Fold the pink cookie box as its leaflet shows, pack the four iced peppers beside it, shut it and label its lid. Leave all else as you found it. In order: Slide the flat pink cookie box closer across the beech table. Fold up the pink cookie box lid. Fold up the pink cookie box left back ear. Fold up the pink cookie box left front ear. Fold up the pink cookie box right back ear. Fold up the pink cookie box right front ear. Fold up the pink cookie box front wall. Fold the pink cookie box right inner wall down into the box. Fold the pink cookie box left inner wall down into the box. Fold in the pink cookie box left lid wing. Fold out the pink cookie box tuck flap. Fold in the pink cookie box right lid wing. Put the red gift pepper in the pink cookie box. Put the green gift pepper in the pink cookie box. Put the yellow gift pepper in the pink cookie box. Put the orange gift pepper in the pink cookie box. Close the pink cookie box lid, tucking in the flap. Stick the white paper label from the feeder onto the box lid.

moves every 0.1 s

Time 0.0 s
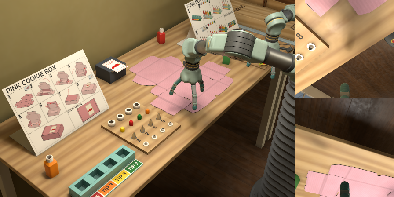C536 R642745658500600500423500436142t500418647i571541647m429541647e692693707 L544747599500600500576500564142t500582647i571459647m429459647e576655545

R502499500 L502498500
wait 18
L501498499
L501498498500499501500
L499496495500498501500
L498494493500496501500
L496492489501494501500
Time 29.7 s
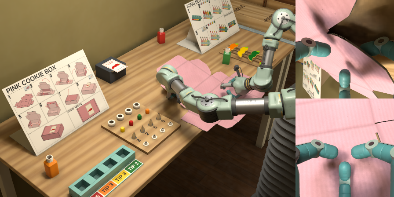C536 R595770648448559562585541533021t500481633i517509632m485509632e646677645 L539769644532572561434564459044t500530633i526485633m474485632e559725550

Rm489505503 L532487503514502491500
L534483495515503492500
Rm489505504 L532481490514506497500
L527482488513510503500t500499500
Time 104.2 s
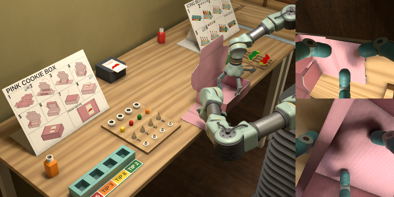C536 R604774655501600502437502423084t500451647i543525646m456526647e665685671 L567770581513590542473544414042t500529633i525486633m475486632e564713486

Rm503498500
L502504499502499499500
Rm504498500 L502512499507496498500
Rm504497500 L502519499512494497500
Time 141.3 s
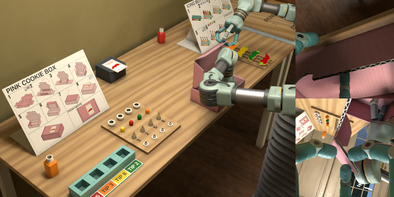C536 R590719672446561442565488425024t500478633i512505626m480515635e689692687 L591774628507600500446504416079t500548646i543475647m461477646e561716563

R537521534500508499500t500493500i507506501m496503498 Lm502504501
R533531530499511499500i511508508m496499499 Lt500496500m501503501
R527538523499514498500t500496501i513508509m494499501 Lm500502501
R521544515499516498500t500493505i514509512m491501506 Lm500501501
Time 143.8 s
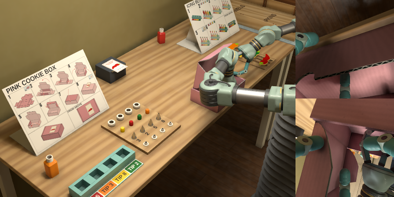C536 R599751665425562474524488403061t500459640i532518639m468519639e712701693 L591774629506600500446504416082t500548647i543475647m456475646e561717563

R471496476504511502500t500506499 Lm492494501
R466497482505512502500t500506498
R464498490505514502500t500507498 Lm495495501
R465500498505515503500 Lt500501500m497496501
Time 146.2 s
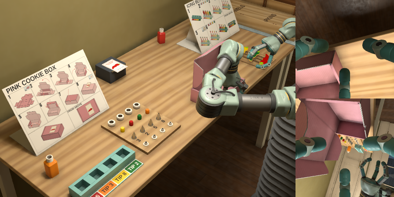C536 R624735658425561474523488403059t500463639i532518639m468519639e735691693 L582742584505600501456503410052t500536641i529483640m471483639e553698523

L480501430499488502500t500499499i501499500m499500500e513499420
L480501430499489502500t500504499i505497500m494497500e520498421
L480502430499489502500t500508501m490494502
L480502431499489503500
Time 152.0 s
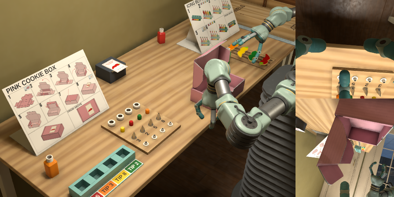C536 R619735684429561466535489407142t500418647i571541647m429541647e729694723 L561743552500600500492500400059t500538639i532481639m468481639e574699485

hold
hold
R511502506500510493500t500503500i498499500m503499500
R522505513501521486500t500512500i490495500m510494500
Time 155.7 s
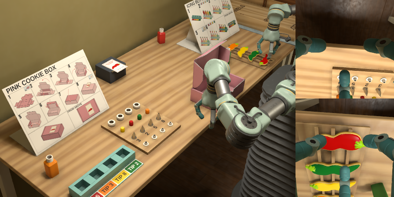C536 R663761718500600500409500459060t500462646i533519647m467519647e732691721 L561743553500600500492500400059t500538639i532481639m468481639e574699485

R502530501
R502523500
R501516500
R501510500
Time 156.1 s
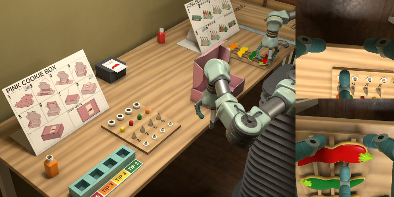C536 R663771719500600500408500460060t500462646i533519647m467519647e731694722 L561743553500600500492500400059t500538639i532481639m468481639e574698485

R501505500
hold
hold
Rt500503500i496498500m504498500
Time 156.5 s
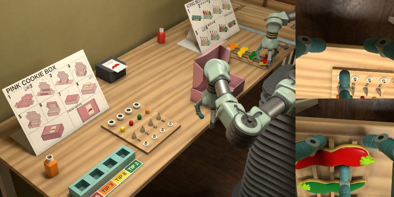C536 R663772719500600500408500460060t500462646i533519647m467519647e731694722 L561743553500600500492500400059t500538639i532481639m468481639e574698485

Rt500504500i496497500m504497500
Rt500504500i496497500m504497500
Rt500504500i496497500m504497500
Rt500504500i496498500m504498500
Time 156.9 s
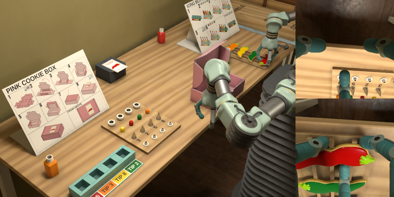C536 R663772719500600500408500460051t500466646i529516647m471516647e731694722 L561743553500600500492500400059t500538639i532481639m468481639e574698485

Rt500501500i499500500m502500500
Rt500502500i496498499m504498499
Rt500505498i491496497m509496497
Rt500507498i489495496m510494496
R500499499i490496497
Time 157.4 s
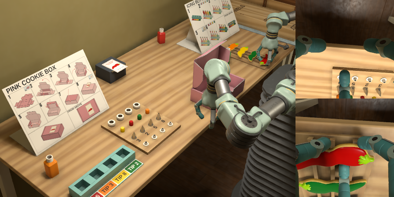C536 R663772719500600500408500460045t500469646i527513646m472514646e731694722 L561743553500600500492500400059t500538639i532481639m468481639e574698485

Rm510496497
Ri492498498
Ri492499498m511497497
hold
Ri491499498
R501497500t500503499m510496497
R501492500
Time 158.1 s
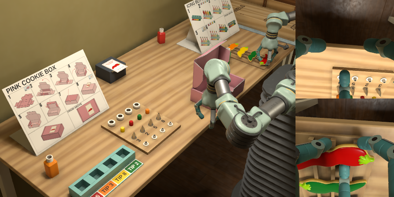C536 R663772719500600500408500460044t500470645i526514646m473515646e731694722 L561743553500600500492500400059t500538639i532481639m468481639e574698485

R501484500
R501476499
R501468499i490499497
R501462499i490500497
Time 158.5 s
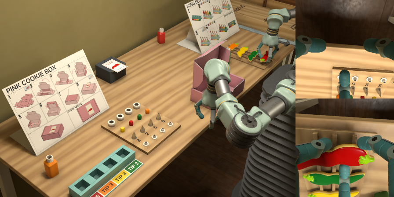C536 R663766719500600500408500460044t500470645i526514646m473515646e732692722 L561743553500600500492500400059t500538639i532481639m468481639e574698485

R501466500
R501478499
hold
Rm511497497
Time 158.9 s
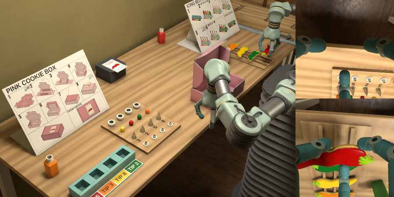C536 R663757719500600500408500460044t500470645i526514646m472515646e733689721 L561743553500600500492500400059t500538639i532481639m468481639e574698485

hold
hold
R493486487501488500500e490488501
R485473473501474499500
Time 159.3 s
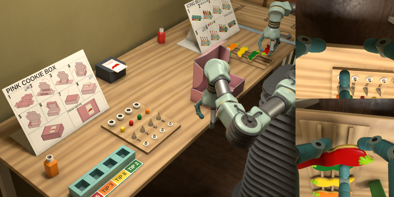C536 R662755717500600500411500454044t500471645i526514646m472515646e733689721 L561743553500600500492500400059t500538639i532481639m468481639e574698485

R479464461502464499500
R477465456502460499500
R476476452502460499500
R474487450502459499500t500502500
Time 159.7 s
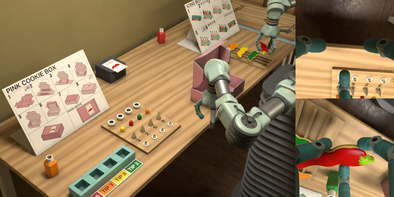C536 R655746705501600503436503424044t500471645i526514646m472515646e722680722 L561743553500600500492500400059t500538639i532481639m468481639e574699485

R473495448501460499500e447481500
R472498447501459500500
R472499447501460500500
R473499447502460501500
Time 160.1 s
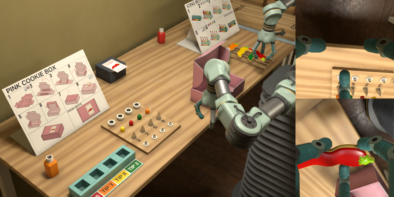C536 R644745685500600505483505402044t500470646i526514646m472515646e704674721 L561744553500600500492500400059t500538639i532481639m468481639e574699485

R473499447502460501500i491500498m512497496
R473500447501460501500
R472505445501461501500m511497496e435492481
R469509444501464501500e431496476
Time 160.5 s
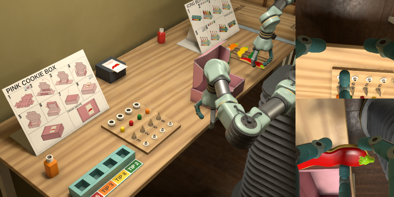C536 R636745670497600506523507403044t500471646i526515646m473515646e683670717 L561744553500600500492500400059t500538639i532481639m468481639e574699485

R465512445501471501500e429500471
R459512448500480501500t500501499e431504467
R454511451500489501500
R450509457
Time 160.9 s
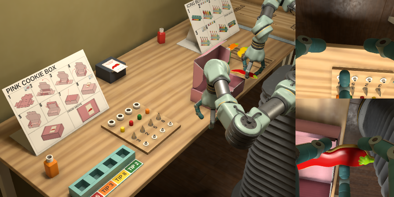C536 R620750650494600506549508413045t500470645i526515646m473515646e660670706 L561744553500600500492500400059t500538639i532481639m468481639e574699485

R448508472
R447508490499500501500
R448510506
R452512515
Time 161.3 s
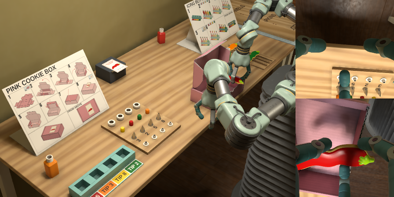C536 R602753646494600506549508413045t500470645i526515646m473515646e647674697 L561744552500600500492500400059t500538639i532481639m468481639e574699485

R463519517m512497497
R475526515
R488535509
R496540505
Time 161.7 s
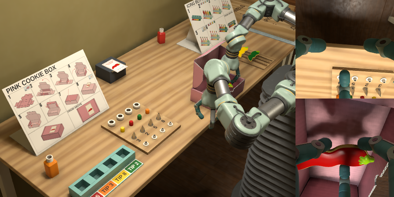C536 R594761651494600505549508413045t500470645i526515646m473515646e643680696 L561744553500600500492500400059t500538639i532481639m468481639e574699485

R500538501
R501531501
R501520500
R502512500
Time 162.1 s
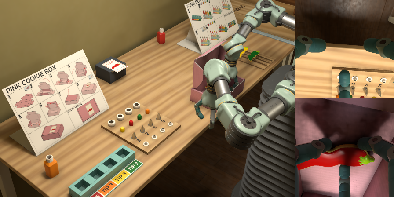C536 R593772651494600505549508413045t500470645i526515646m473516646e642689696 L561744553500600500492500400059t500538639i532481639m468481639e574699485

hold
hold
hold
Rt500501500i495500499m506499498
Rt500499500i500500501m501500500
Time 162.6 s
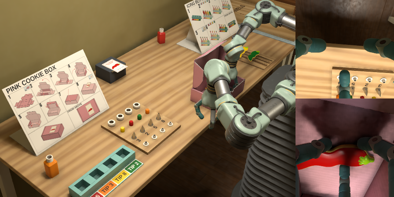C536 R594774651494600506549508413045t500470645i526515646m472516646e641689696 L561744552500600500492500400059t500538639i532481639m468481639e574699485

Rt500498500i501501500m499501500
Rt500497500i503502500m498501500
Rt500496500i504503500m498502500
Rt500498500
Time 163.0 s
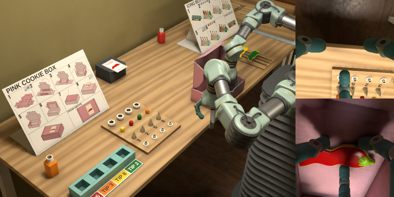C536 R593774651494600506549508413051t500467645i527515645m469517647e641690696 L561744553500600500492500400059t500538639i532481639m468481639e574699485

Rt500499500m499501500
Ri503502501m499501500
R501494500i503502501
R501484500i504502501
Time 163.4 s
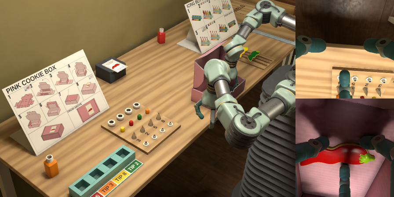C536 R593773651494600506549508413053t500466645i530517646m469518647e641689696 L561744553500600500492500400059t500538639i532481639m468481639e574699485

R501469501i504502501
R501453500t500498501i502501500
R508448496
R521454486t500497501
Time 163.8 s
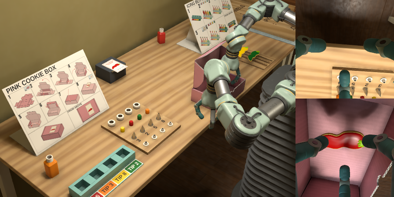C536 R594759650493600506549508413056t500465646i532518646m469518647e644681697 L561744553500600500492500400059t500538639i532481639m468481639e574699485

R537466481
R551477482e514479505
R557483492
R558484507
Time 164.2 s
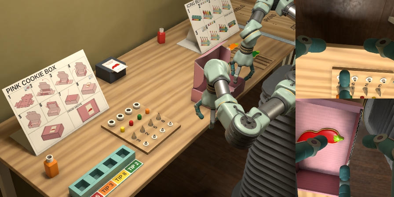C536 R608752645493600506549508413057t500463646i532518646m469518647e649673698 L561744552500600500492500400059t500538639i532481639m468481639e574699485

R555483520
R552481530
R546482539500503499500t500498500i501501500m498501500
R537486550499508499500
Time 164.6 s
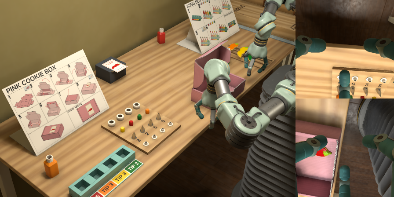C536 R626746656493600506548508413059t500462646i533519646m468519647e664669708 L561744553500600500492500400059t500538639i532481639m468481639e574698485

R528490558499513498500
R523493564498517498500
R520495567499518498500e563505520
R519497569499518499500e560506515
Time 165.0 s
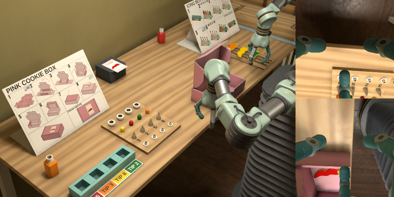C536 R633744674496600504534506406061t500461646i533519646m467519647e686670718 L561744553500600500492500400059t500538639i532481639m468481639e574699485

R520499569499517499500
R520499569499517499500
R520499568499517499500
R519499569499517499500
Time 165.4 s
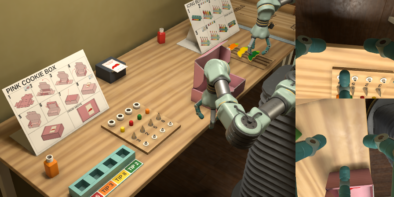C536 R640744700498600503512503401061t500461646i533519646m467519647e705673721 L561743553500600500492500400059t500538639i532481639m468481639e574699485

R519499569498516499500
R519499569498516499500
R519505566499515499500
R517515561499513499500e512511502
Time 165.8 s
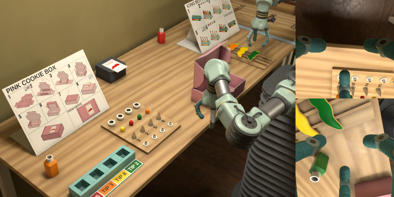C536 R645744723499600501494501400061t500461646i533519646m467519647e715677722 L561743553500600500492500400059t500538639i532481639m468481639e574699485

R516525556500511499500e506514503
R515530554500510500500e502517504
R513526543500508500500e501514503
R509517527e499509502
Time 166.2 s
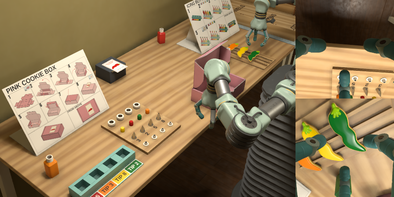C536 R649753738500600500484500401061t500461646i533519646m467519647e717682723 L561743553500600500492500400059t500538639i532481639m468481639e574699485

Re498504501
R502501502501501500500
hold
hold
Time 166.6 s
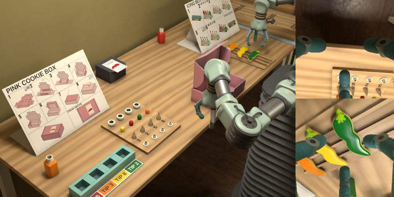C536 R650755741500600500482500402061t500461646i533519646m467519647e717682723 L561743553500600500492500400059t500538639i532481639m468481639e574699485

R500512501
R500525502
R500534503
R501535503
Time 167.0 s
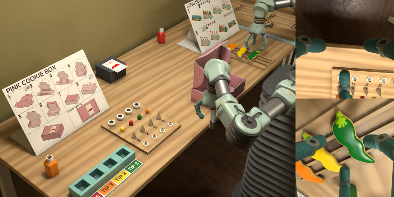C536 R650761742500600500482500402061t500461646i533519646m467519647e716686724 L561743553500600500492500400059t500538639i532481639m468481639e574699485

R501529502
R501523500
R501515500
R501510499
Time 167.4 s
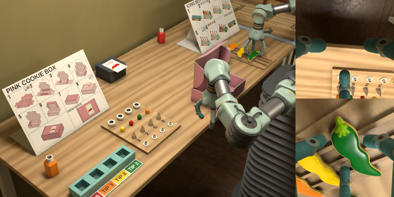C536 R650771742500600500482500402061t500461646i533519646m467519647e715690724 L561743553500600500492500400059t500538639i532481639m468481639e574699485

R501505500
hold
hold
Rt500504500i497498500m504498500
R501499499t500505500i496498500
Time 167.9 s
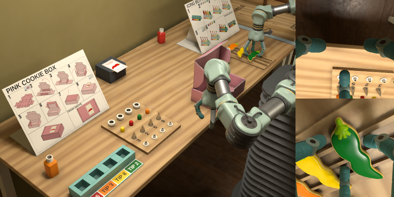C536 R650772742500600500482500402060t500462646i533519646m467519647e715691725 L561743553500600500492500400059t500538639i532481639m468481639e574699485

Ri496498500m504498500
Rt500505500i496498500m504498500
Rt500505500i496498500m504498500
Ri496498500m501499500
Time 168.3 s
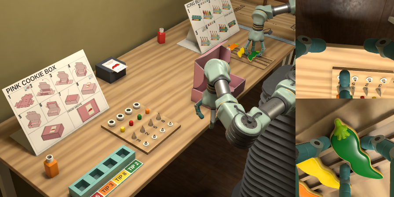C536 R650772742500600500482500402050t500468647i529517646m471517647e715691725 L561743553500600500492500400059t500538639i532481639m468481639e574699485

Rt500501499i497498499m503498499
Rt500504498i493495497m507496497
Rt500507497i491493496m511494496
Rt500507498i491494497m510495497
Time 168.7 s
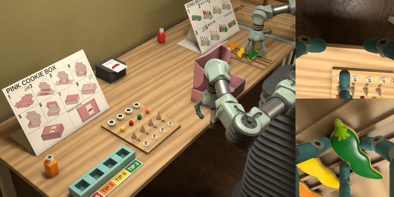C536 R650772742500600500482500402046t500469646i527516646m473515646e715691725 L561743553500600500492500400059t500538639i532481639m468481639e574699485

Rm508496498
Ri491494497
Ri491493497m506498499
hold
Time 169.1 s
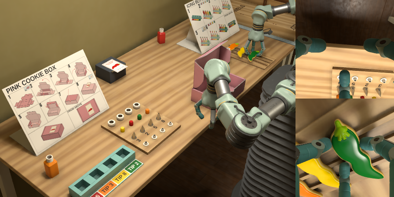C536 R650772742500600500482500402044t500470646i527517646m475514645e715691725 L561743553500600500492500400059t500538639i532481639m468481639e574699485

hold
R501495500
R501489500
R501479500
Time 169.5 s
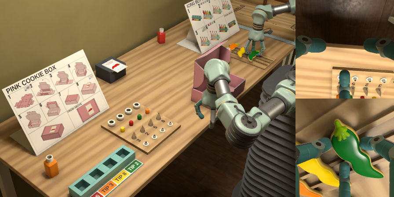C536 R650771742500600500482500402044t500470646i527516646m475514646e715690724 L561743553500600500492500400059t500538639i532481639m468481639e574699485

R500471499
R500464499i491492497m505500499
R500463499
R501472499
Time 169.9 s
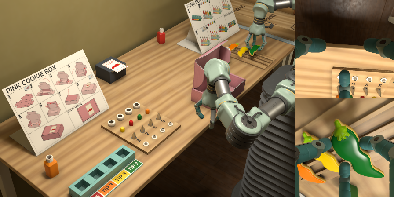C536 R650761742500600500482500402044t500470646i528516646m476514646e717686724 L561743553500600500492500400059t500538639i532481639m468481639e574699485

R501484499
hold
hold
hold
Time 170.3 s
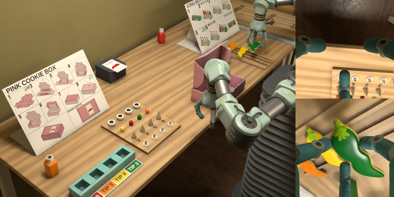C536 R650757742500600500482500402044t500470646i528516646m476514646e717684723 L561743553500600500492500400059t500538639i532481639m468481639e574699485

R499494493499488500500
R498490487499475500500
R497486482499464500500
R496485480499461501500e497488498
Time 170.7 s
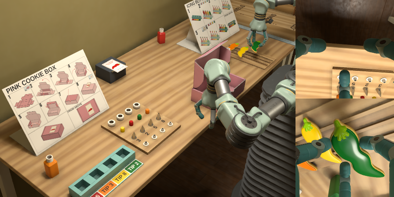C536 R649755739500600499503499400044t500470646i528516646m476514646e717683723 L561743553500600500492500400059t500538639i532481639m468481639e574699485

R496485479499460501500e498486497
R496484480499460501500
R496485480499460500500
R496485480499460500500
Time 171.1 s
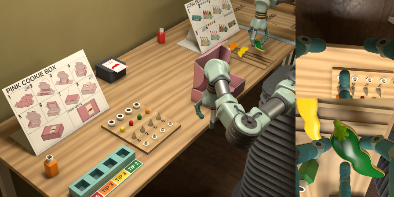C536 R648750733500600498548499412044t500470646i528516646m476514646e717678722 L561744553500600500492500400059t500538639i532481639m468481639e574699485

R496485480499460500500
R496486479499460500500
R496488479499460500500
R496492477499460500500i490492496m503500499
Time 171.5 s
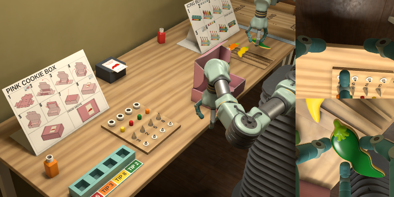C536 R646746727501600498578498438044t500470646i528516646m476514646e715675721 L561743553500600500492500400059t500538639i532481639m468481639e574699485

R495495476499460500500
R495497475500460500500
R495498475500460500500
R495499475500460500500
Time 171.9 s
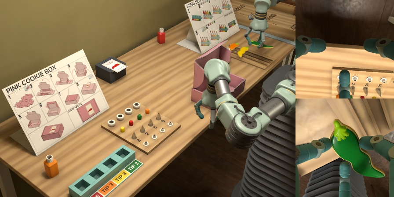C536 R644745718502600498599497485044t500470646i528516646m476514646e712673721 L561743553500600500492500400059t500538639i532481639m468481639e574699485

R495499475499460500500e486492498
R495499475499460499500
R495499475499460499500
R495499475499460499500
